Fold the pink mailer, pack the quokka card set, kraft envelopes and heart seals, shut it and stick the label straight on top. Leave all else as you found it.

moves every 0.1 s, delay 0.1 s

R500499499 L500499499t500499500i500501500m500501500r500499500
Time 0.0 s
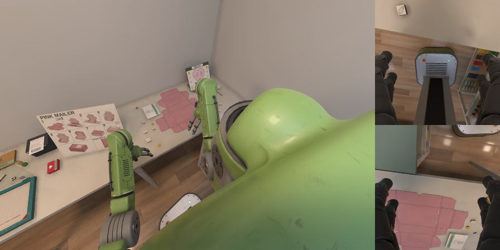C555 R519645358500600500425500434126t518426647i518574647m482574647r482426647e527610286 L429676312500600500575500566126t518574647i518426647m482426647r482574647e447629239 E459554

R498499500t500506500i500494500m500494500r500506500 L497488503505500504500t500494500i500506500m500506500r500494500
R496499503t500512500i500489500m500489500r500511500 L491470509512500510500t500488500i500512500m500512500r500488500
R496499503t500511500i500489500m500489500r500511500 L491468509512500511500t500489500i500511500m500511500r500489500
Rt500509499i500490499m500490499r500510499 L495482504t500491500i500511500m500511500r500489500
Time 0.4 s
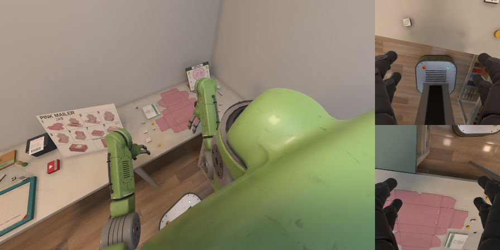C555 R518645359500600500425500434113t518435647i518565647m482565647r482435647e527610287 L427668315491599510575500566113t518564647i518436647m482436647r482564647e448629237 E459554

Rt500506500i500489500m500489500r500511500 L499496500502500502500t500494500i500511500m500511500r500489500
Rt500505500i500489500m500489500r500511500 Lt500495500i500511500m500511500r500489500
Rt500505500i500488500m500488500r500512500 Lt500495500i500511500m500511500r500489500
Rt500507500i500489500m500489500r500511500 Lt500493500i500511500m500511500r500489500
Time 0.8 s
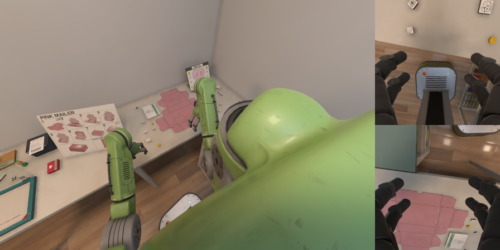C555 R518645359500600500425500434091t518444647i518552647m482552647r482448647e527610288 L426666316488598513575500566091t518556647i518449647m482449647r482551647e448629236 E459554

Rt500508500i500489500m500489500r500511500 Lt500492500i500511500m500511500r500489500
R500499498t500508500i500488500m500488500r500512500 L500499498t500492500i500511500m500511500r500489500
R500499497t500509500i500488500m500488500r500512500 L500499497t500491500i500512500m500512500r500488500
Rt500509500i500495500m500495500r500505500 Lt500491500i500505500m500505500r500495500
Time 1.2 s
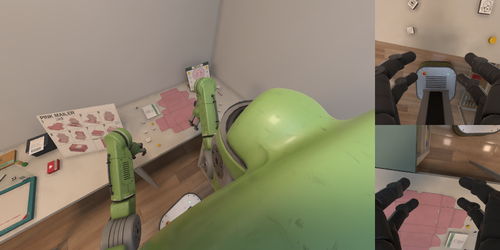C555 R518645359500600500425500434067t518454647i518537647m482537647r482463647e527610288 L426666316488598513575500566068t518546647i518462647m482462647r482538647e449629236 E459554

Rt500509500i500495500m500495500r500505500 Lt500491500i500505500m500505500r500495500
Rt500511500 Lt500489500r500497500
Rt500503500i500492499m500492499r500508499 Lt500497499i500508498m500508498r500492498
Rt500501500i500499500m500499500r500501500 Lt500499500i500501500m500501500r500499500
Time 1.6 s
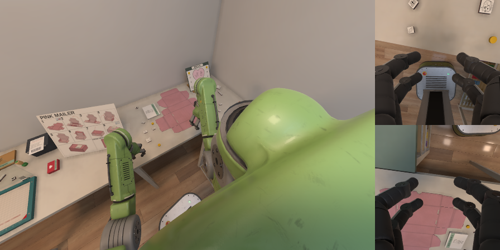C555 R518645359500600500425500434049t518466647i518531647m482531647r482469647e527610287 L426666316488598513575500566049t518533647i518468647m482468647r482532647e449629236 E459554

Rt500503500 Lt500497499i500503499m500503499r500497499
R501499499i500502500m500502500r500498500 Lt500488498i500512497m500512497r500488497
R504500500501499498500 Lt500497500i500499500m500499500r500501500
R507501501501498496500 Lr500505501
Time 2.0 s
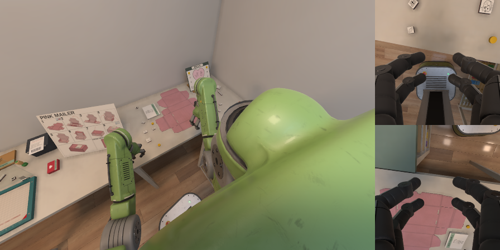C555 R518645359500600500425500434045t518469647i518530647m482530647r482470647e527610287 L426666316488598513575500566034t518527645i518477645m482477645r482523645e449629236 E459554

R509502503502496494500
R513503505502495492500
R516504506503494491500
R518503508504493489500e499503501
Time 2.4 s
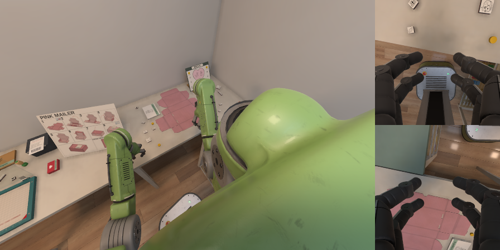C555 R523646361509600503429508430045t518469647i518530647m482530647r482470647e527611288 L426666316488598513575500566044t518530646i518470646m482470646r482530646e449629236 E459554

R520502511504492487500e499503500
R522501513505491485500e499502500
R524500516506489484500e499504499
R524498519506488483500
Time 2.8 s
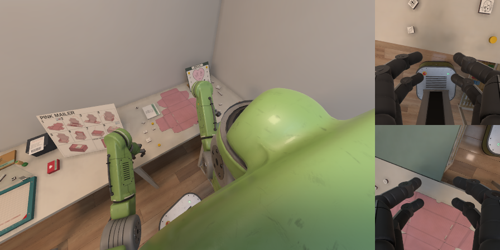C555 R532647367527596511442525423045t518469647i518530647m482530647r482470647e526612288 L426666316488598513575500566044t518530647i518470646m482470646r482530646e449629236 E459554

R524496522506487481500
R523492526507485479500
R520489529508484478500e498507500
R517484532509483477500e498505499
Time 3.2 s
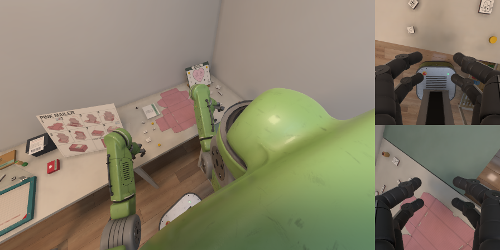C555 R542645378548584526467544417045t518469647i518530647m482530647r482470647e526615289 L426666316488598513575500566044t518530647i518470646m482470646r482530646e449629236 E459554

R512481535510481477500e499506499
R506478537510479476500
R499475539511478475500
R491472540512477474500
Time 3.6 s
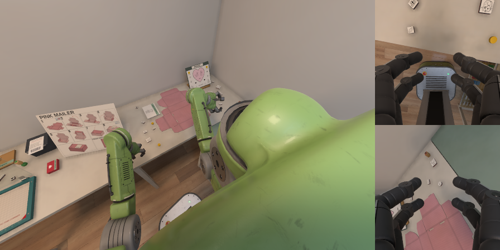C555 R547636394562561550507559420045t518469647i518530646m482530647r482470647e525617289 L426665316488598513575500566044t518530647i518470646m482470646r482530646e449629236 E459554

R482471540512476474500
R472470539512474474500
R465468536512473473500
R462465531512474469500
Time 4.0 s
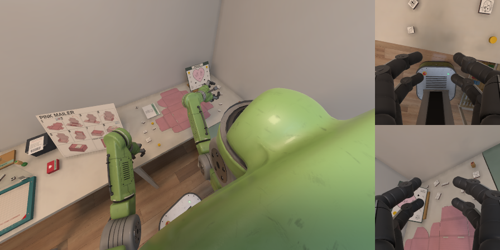C555 R538624411556528578554559440045t518469647i518530646m482530646r482470646e524621289 L426665316488598513575500566044t518530647i518470646m482470646r482530646e449629236 E459554

R460463524513475463500
R456466518512475459500
R447474513510475457500
R439486507509474456500
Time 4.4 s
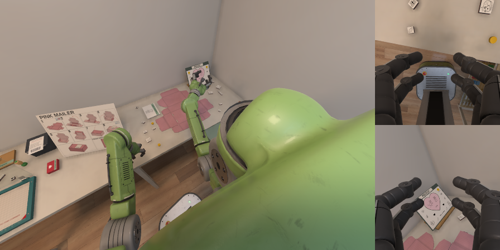C555 R520609422530491595593525473045t518469647i518530646m482530646r482470647e524625289 L426665316488598513575500566044t518530647i518470646m482470646r482530646e449629236 E459554

R433500501507474456500
R430515495504473455500
R430529490502473455500
R440542488500474456500
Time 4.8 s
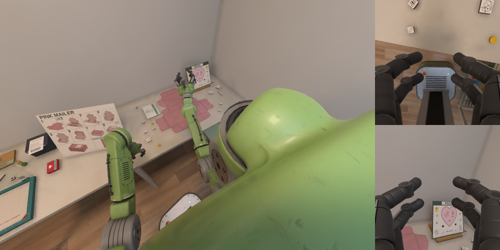C555 R491611423484479597593465508045t518469647i518530646m482530646r482470646e524629288 L426665316488598513575500566044t518530647i518470646m482470646r482530646e449629236 E459554

R460550492499477458500
R486551499499481461500
R504544504502482463500e504501517
R510530504507481462500
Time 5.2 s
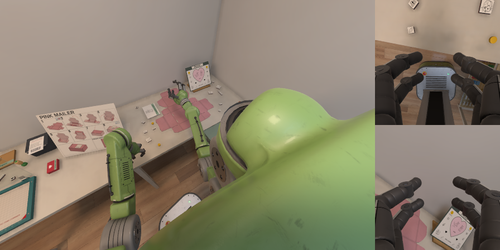C555 R477632421450500586553421531045t518469647i518530646m482530646r482470647e525633290 L426665316488598513575500566044t518530647i518470646m482470646r482530646e449629236 E459554

R508511502514480461500
R506498499519479459500
R503491497522477457500
R497495492521476457500
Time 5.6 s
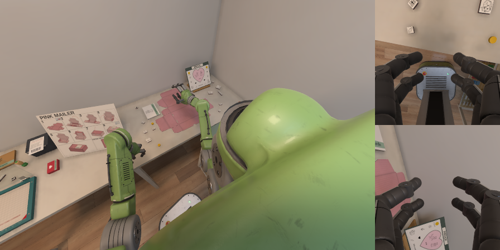C555 R479637421432517571494402518045t518469647i518530646m482530646r482470646e527633298 L426666315488598513575500566044t518530647i518470646m482470646r482530646e448629236 E459554

R492505487518476458500
R492514484514476459500
R498517484511477461500
R504517486509479463500
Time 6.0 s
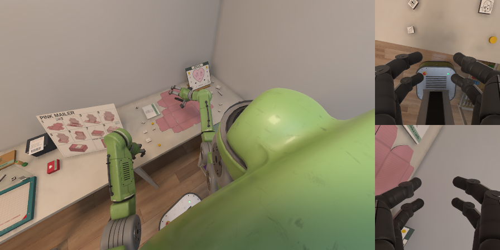C555 R477641416429544554439423482045t518469647i518530646m482530646r482470646e527629305 L426666315488598513575500566044t518530647i518470646m482470646r482530646e449629236 E459554

R510515488507481466500
R514511490506483469500
R517509492505484472500e496496512 Le500499501
R518506493504486474500e496496511
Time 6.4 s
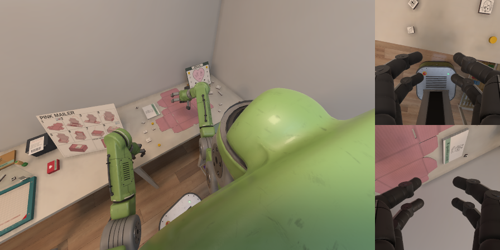C555 R482648412443570543419461456045t518469647i518530646m482530646r482470646e525626310 L426666315488598513575500566044t518530647i518470646m482470646r482530646e449629236 E459554

R518504494502488477500e496495509
R517501495502489480500e497494508
R516501495501491484500e497496507
R514499496501493487500e498497505
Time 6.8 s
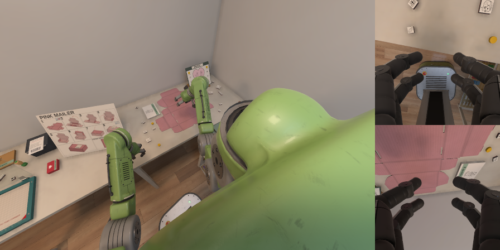C555 R490650410460583538420488441045t518469647i518530646m482530646r482470646e524624313 L426665315488598513575500566044t518530647i518470646m482470646r482530646e449628235 E459554

R510498497500495490500e498497505
R507498497500496492500e498499505 Le500499501
R504499498
R502499498500499498500
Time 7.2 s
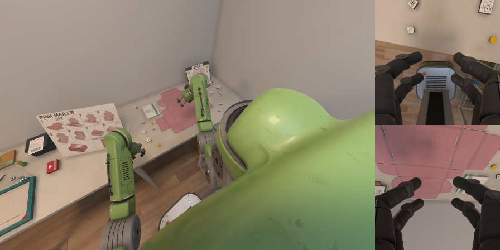C555 R495650409469588536424499435045t518469647i518530646m482530646r482470646e523623315 L426665315488598513575500566044t518530647i518470646m482470646r482530646e449628236 E459554

hold
hold
hold
B502497498
B509488493
